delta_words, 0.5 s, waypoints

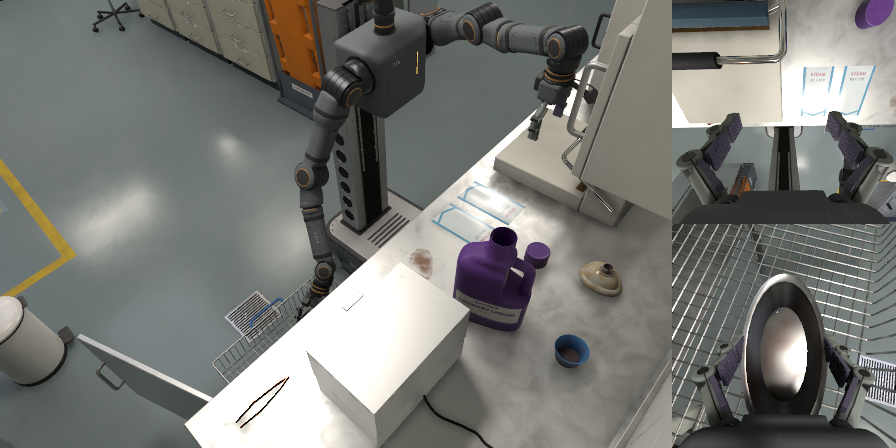R -263 1489 829, -34 75 -57, -86 0 51, 93. L 443 814 991, 0 100 1, -71 0 -70, 106. Camera 1926, -8 75 66, 99 11 0

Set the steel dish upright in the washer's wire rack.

R down 9 close 10 L away 1
